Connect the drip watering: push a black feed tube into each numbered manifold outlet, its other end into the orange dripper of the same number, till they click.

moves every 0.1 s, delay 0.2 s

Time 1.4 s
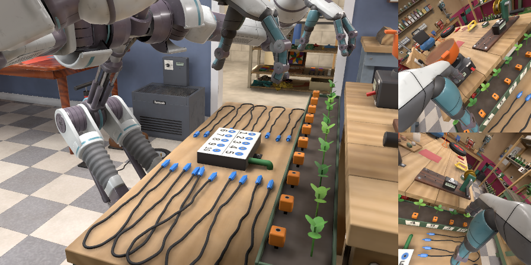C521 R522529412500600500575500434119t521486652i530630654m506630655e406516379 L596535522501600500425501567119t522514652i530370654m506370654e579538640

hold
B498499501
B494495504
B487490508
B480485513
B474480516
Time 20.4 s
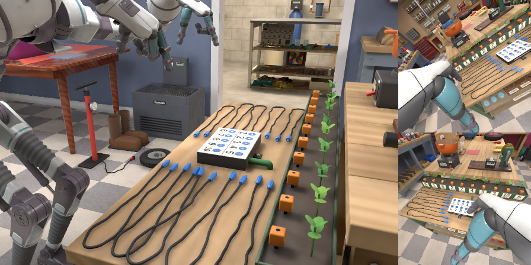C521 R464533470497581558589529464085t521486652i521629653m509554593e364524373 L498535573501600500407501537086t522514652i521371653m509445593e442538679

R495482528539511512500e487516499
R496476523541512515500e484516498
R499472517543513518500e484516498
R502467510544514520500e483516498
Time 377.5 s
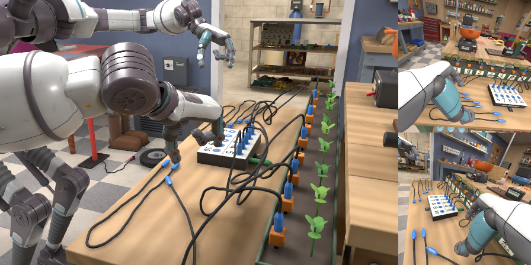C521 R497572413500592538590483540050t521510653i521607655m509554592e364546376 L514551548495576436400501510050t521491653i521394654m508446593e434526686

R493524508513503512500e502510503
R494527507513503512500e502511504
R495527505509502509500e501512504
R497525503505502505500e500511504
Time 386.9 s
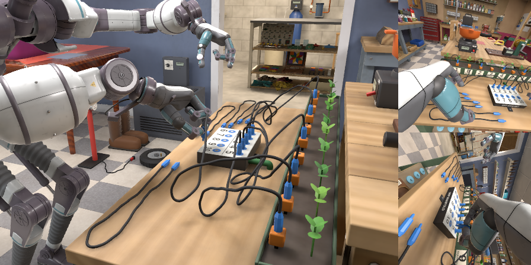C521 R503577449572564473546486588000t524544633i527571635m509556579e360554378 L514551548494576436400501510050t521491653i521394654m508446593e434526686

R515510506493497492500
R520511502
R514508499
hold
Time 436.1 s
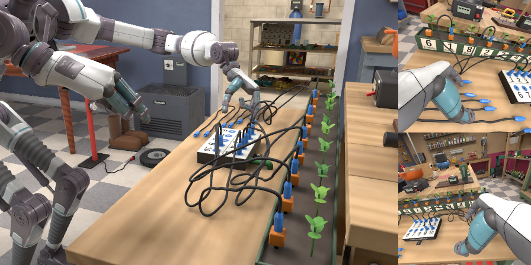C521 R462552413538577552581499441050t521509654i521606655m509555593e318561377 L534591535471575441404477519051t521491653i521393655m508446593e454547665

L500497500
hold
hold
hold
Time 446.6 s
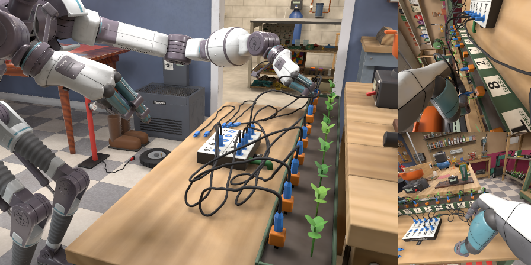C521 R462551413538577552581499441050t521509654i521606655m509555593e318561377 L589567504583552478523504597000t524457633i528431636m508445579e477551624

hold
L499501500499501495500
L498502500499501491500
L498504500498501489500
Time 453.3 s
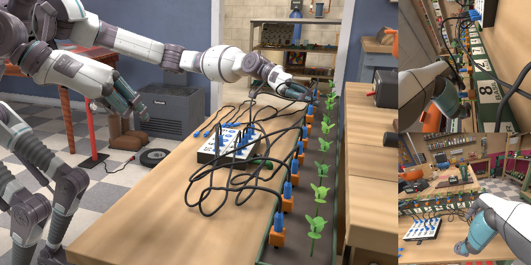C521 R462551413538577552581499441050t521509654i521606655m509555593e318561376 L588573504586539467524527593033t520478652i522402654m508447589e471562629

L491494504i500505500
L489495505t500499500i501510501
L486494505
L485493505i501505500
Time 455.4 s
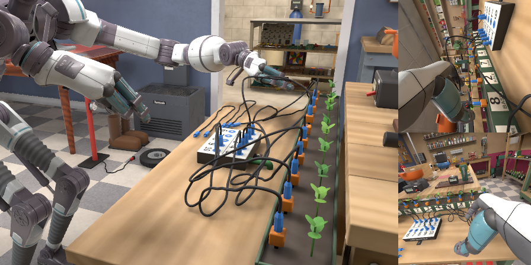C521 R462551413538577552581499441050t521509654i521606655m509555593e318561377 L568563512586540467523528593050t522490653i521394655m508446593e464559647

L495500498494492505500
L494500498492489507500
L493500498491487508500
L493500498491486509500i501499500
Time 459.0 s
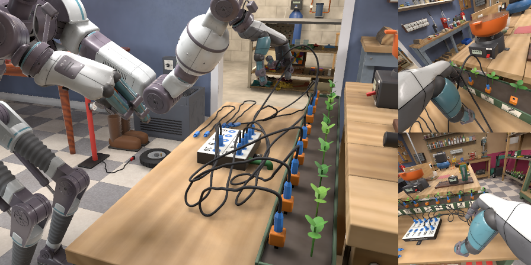C521 R462552413538577552581499441050t521509654i521606655m509555593e318561377 L555551498516596478415502447049t522490653i522397654m508445593e466580554

L500483506m500501499e496495480
Li499496500
hold
hold
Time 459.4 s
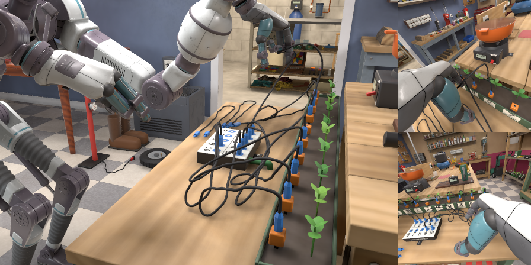C521 R462551413538577552581499441050t521509654i521606655m509555593e318561377 L555540501515596476417499445050t522490653i522395655m508445594e466575546

hold
L500499500
hold
hold
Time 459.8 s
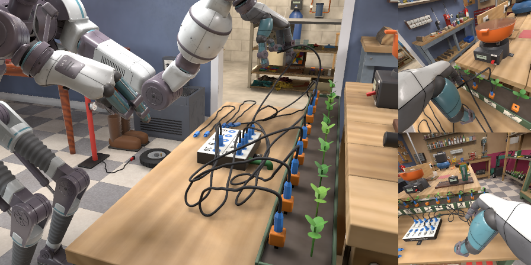C521 R462551413538577552581499441050t521509654i521606655m509555593e318561377 L556540501515596477417500445050t522490653i521394655m508446593e466575546

L499500501499502500500t500503500i500495499
L498500501498505500500t500506500i500491499
L497500502497506499500t499509500i500487499
L497500502497507499500t499510500i500485499
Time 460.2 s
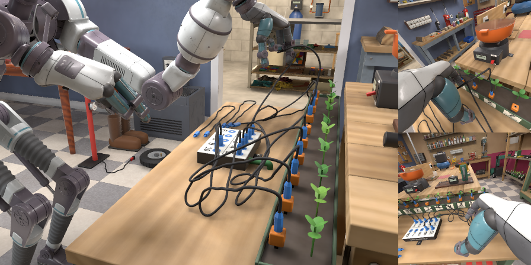C521 R462551413538577552581499441050t521509654i521606655m509555593e318561377 L556540501515596476416500446051t522490653i521393655m508446593e466575546

L497501503496510500500t500507500i500488499
L497501504495513500500
L498501506494515500500e500509518
L497501507493517499500i500499500e504508528
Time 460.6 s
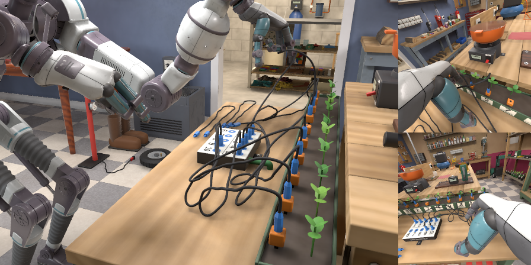C521 R462551413538576552581499441050t521509654i521606655m509555593e318561377 L554540501512595470410498456070t521502653i521378654m508446593e465578548

L498501508493517500500i500501500e505507531
L498502507493517500500i500502500e505506531
L499501506492517500500i500503500e505505531
L499502506492518500500i500503501e504504532
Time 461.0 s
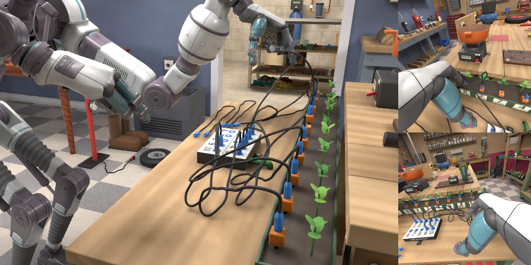C521 R462551413538576552581499441050t521509654i521606655m509555593e318561377 L553541504504592460402496479072t521503653i521376654m508446593e466582558

L500502507492518500500e504502531
L501503507492517500500i500502500e503501529
L501503506492517500500i500502500e501502521
L501503505492517500500
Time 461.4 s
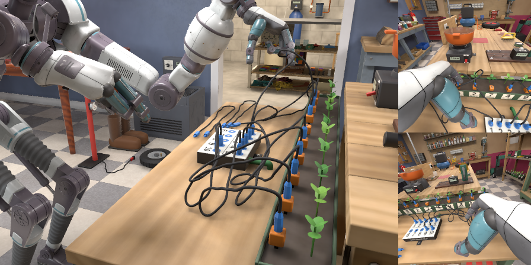C521 R462551413538576552581499441050t521509654i521606655m509555593e318561377 L552541506494587452400495505070t521503653i521380655m508446593e468583571

L501503505493518500500
L502504505493517500500
L503502507493517500500
L503499510493516500500
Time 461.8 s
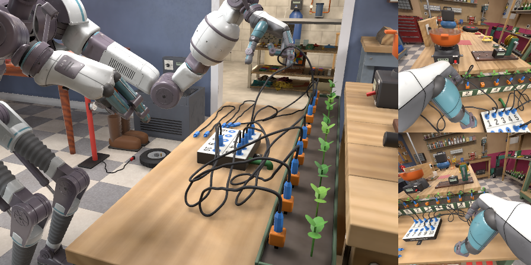C521 R462551413538577552581499441050t521509654i521606655m509555593e318561377 L552542508480582446405497531069t521503653i521382655m508446593e469583577

L506490515495510500500
L509481520498504501500
L510477521
L509480519
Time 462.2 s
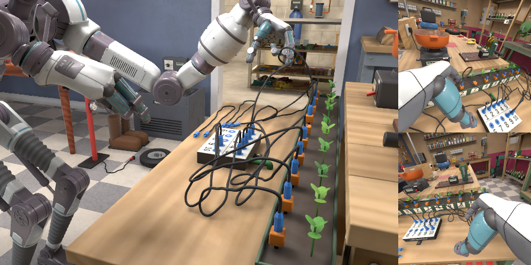C521 R462551413538577552581499441050t521509654i521606655m509555593e318561377 L553541512469577444414501550069t521503653i521382655m508446593e471581579

L505489511
hold
hold
hold
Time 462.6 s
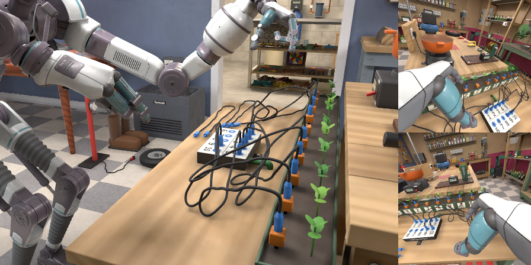C521 R462551413538577552581499441050t521509654i521606655m509555593e318561377 L556533520468577445414501551069t521503653i521382655m508446593e475574582

hold
L500500501
Lt500499500i500501500
L491502505t500496500i500504500e497507512
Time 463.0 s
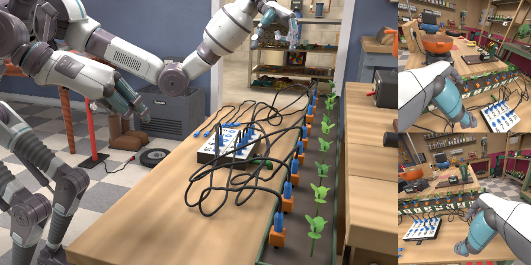C521 R462551413538577552581499441050t521509654i521606655m509555593e318561377 L556533519468577445414501551069t521503653i521382655m508446593e475574582

L478504511t500492500i500508500e492514531
L469514516500502499500t500490500i500509500e486521543
L465526516500506499500t500495500i500505500e480526541
L470540509499510500500t500496500i500504500e479527537
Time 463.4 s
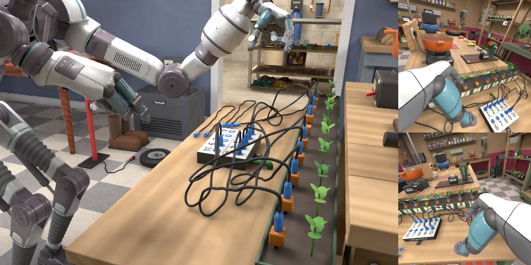C521 R462552413538576552581499441050t521509654i521606655m509555593e318561377 L552534521468577445414501551062t521498653i521387655m508446593e473577588

L479549501499513501500t500497500i500504500e480524524
L486553497499515501500t500501500i500501500
L488553496499515501500t500499500i500501500
L489554495499515500500i500499500
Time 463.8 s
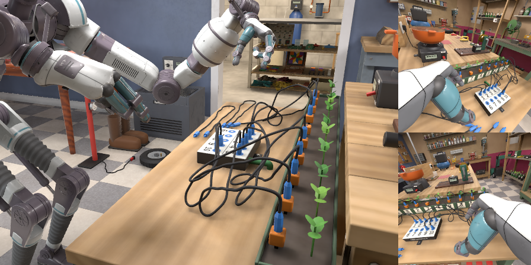C521 R462551413538576552581499441050t521509654i521606655m509555593e318561377 L540549526463577449421502561052t522492653i521394655m508446593e465587603

L490553495499514500500
L498551493499512500500
L509548489500509500500
L519536487500506499500
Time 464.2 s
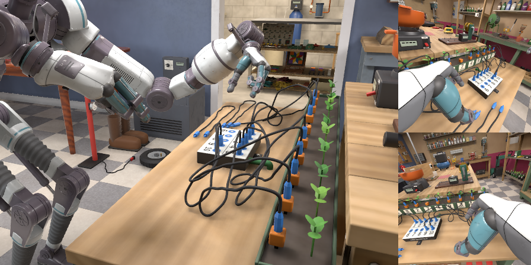C521 R462551413538577552581499441050t521509654i521606655m509555593e318561377 L534572524452577457436503577051t522491653i521394655m508446593e458595604

L525520488
L519507493
L508502497
hold
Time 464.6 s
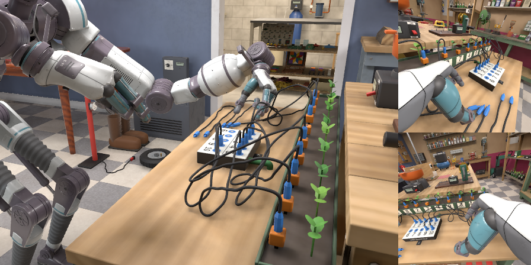C521 R462551413538577552581499441050t521509654i521606655m509555593e318561377 L541588519448577461444504583051t522491653i521394655m508446593e460594599

hold
hold
L494504495500499501500
L489508491500498501500
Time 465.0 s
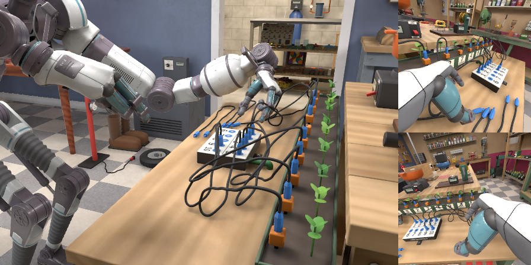C521 R462551413538577552581499441050t521509654i521606655m509555593e318561377 L543588519449577461444504582051t522491653i521393655m508446593e461593598

L490511492
L496510496
L499510499
L501509499
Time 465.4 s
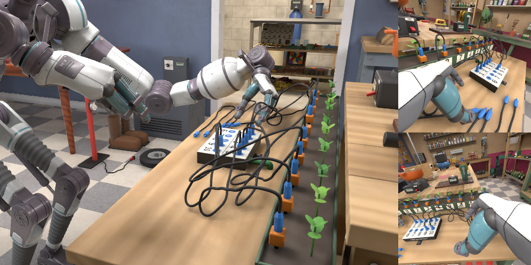C521 R462551413538577552581499441050t521509654i521606655m509555593e318561377 L540591516449577461442503581051t522491653i521393655m508446593e458597598

L504505498500497500500
L508501495500493500500
L512500493500489500500
L514500491500486500500
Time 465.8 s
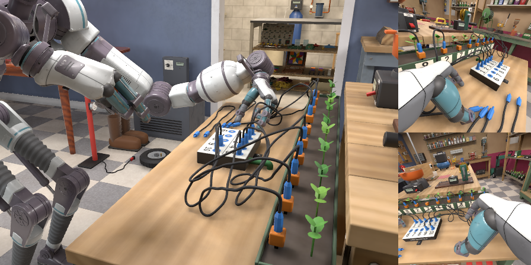C521 R462551413538577552581499441050t521509654i521606655m509555593e318561377 L540594515450577460441504580051t522491653i521393655m508446593e457598597

L509500491500486500500
L502501492500489500500e490512496
L499501495500494500500e492508496
hold
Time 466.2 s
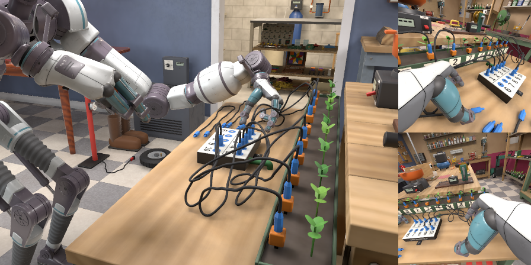C521 R462551413538577552581499441050t521509654i521606655m509555593e318561377 L546594511457576451427503568051t522491653i521393655m508446593e455600596

hold
hold
hold
L496501501500502500500t499498500i500502500
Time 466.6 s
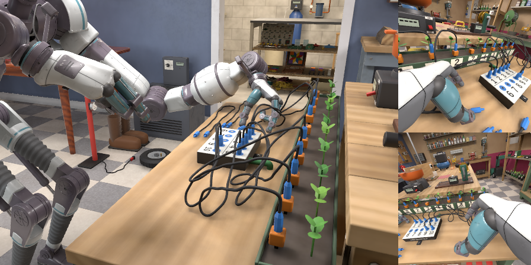C521 R462551413538577552581499441050t521509654i521606655m509555593e318561377 L545594510460576449424503564051t522491653i521393655m508446593e453602595

L492503501501505500500t500496498i500506495
L488507499501509501500t500492491i501509489
L486510498501512501500t501490483i502509484
L486510497500513501500t501491483i503508486
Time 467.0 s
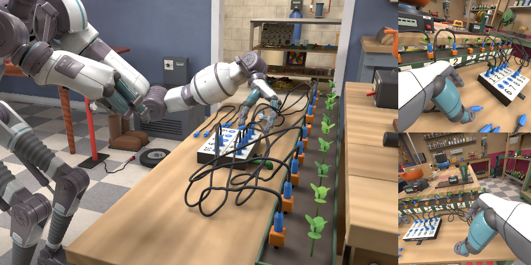C521 R462551413538577552581499441050t521509654i521606655m509555593e318561377 L544595510459577451426503567046t522488653i522397653m508446593e453602596

L488506498500513501500t501493489i502508492
L490503502501511501500t500493496i501509497
L492502504501508500500t500496499i500503500
L495504503t500495500i500504500
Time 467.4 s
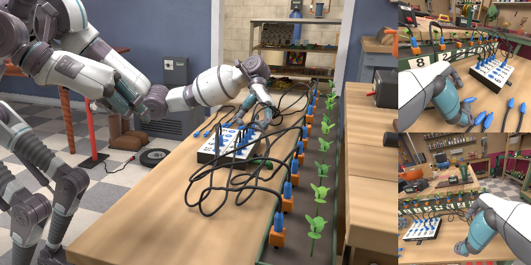C521 R462551413538577552581499441050t521509654i521606655m509555593e318561377 L538598510450576460439501579028t524476634i525410636m508446593e455601595

L498505501t500503501i500501499
L500504500t500498499i501508498m500500498
Li500501500m500500501
Lt500496500m500500501
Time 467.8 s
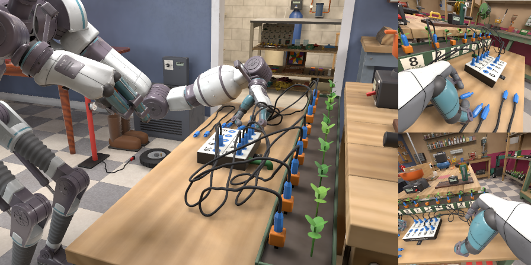C521 R462551413538577552581499441050t521509654i521606655m509555593e318561377 L535599511447577464445501583020t524471634i525415635m508446593e455600595

Lt499496500i500502500m500500499
Lt500492498i501508497m500501496
Lt499500500i500498500m500500499
Lt499501501m500500502
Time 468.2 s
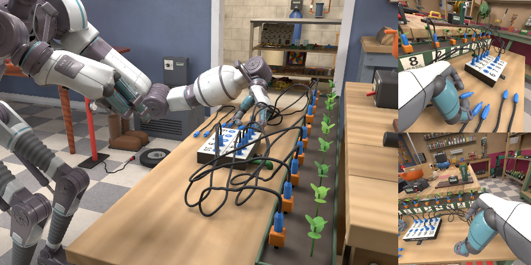C521 R462551413538577552581499441050t521509654i521606655m509555593e318561377 L535599511447577464445500583017t525469633i526418635m508446593e455600595

Li499495502m500499503
Lm500499502
hold
L500501500500501500500t499500501i500501500
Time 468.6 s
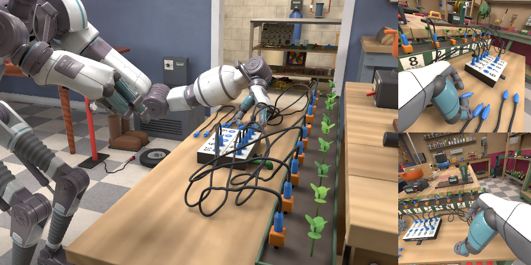C521 R462551413538577552581499441050t521509654i521606655m509555593e318561377 L535600511447577464445501583015t525466633i526416635m508446593e455600595

L499501501500505500500t499496500i500505500
L498500501500508501500
L498499501499510501500i500505500
L498499500499510500500i500505500
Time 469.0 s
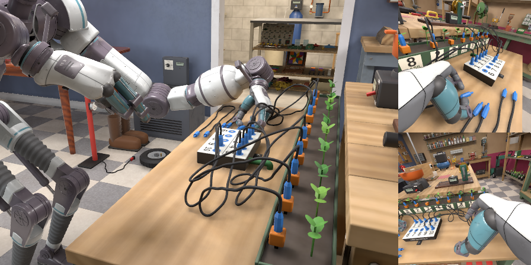C521 R462551413538577552581499441050t521509654i521606655m509555593e318561377 L535600512445577467449500586011t525464633i526419635m508445593e456599595

L498501500500506500500t500499500i501505500m500501499
L499502500t500498500i501505500
Lt500497500i501505500
L500502500t500497501i500505500
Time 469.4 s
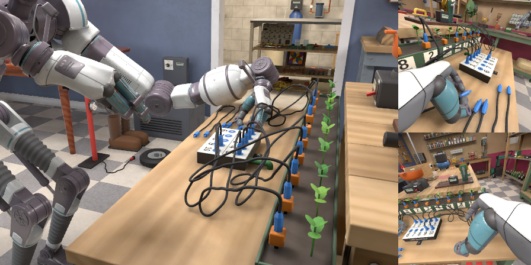C521 R462551413538577552581499441050t521509654i521606655m509555593e318561377 L534599512442576473458501591005t524461633i527425635m509446593e459596593

Lt499496501i500505500
Lt500498500i501503499
Lt500493497i501507496m500500497
Lt501489495i502511494m500501496
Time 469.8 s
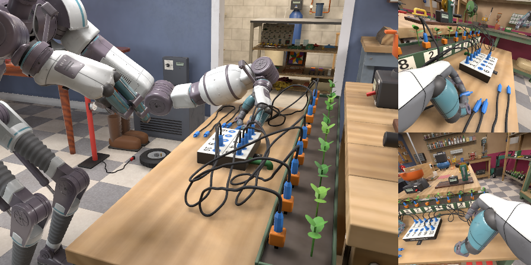C521 R462551413538577552581499441050t521509654i521606655m509555593e318561377 L534599512442577473458501591001t525459634i527430636m509446592e459596593

L500500499t501489495i502511494m500500496
L500497500m500500496
L500493500t501491496i502509495m500500496
L500491500t500494498i501506497m500500496
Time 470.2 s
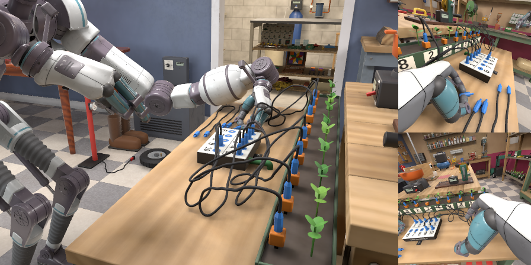C521 R462551413538577552581499441050t521509654i521606655m509555593e318561377 L534599512442577473458501591000t524457632i527431635m509446588e459596593

L500490500t501495499m500500496
L500490500500501500500m500500496
L501489500m500500496
L501489500m500499497
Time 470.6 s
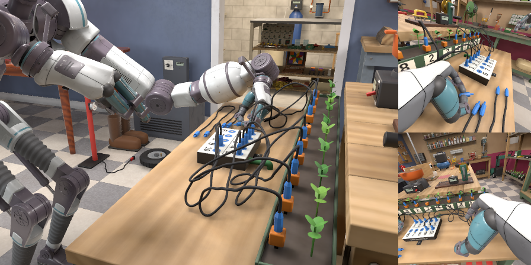C521 R462551413538577552581499441050t521509654i521606655m509555593e318561377 L534596512442576473458501591000t524457633i527431636m509446583e460595593

L500493500
L500497500
hold
hold
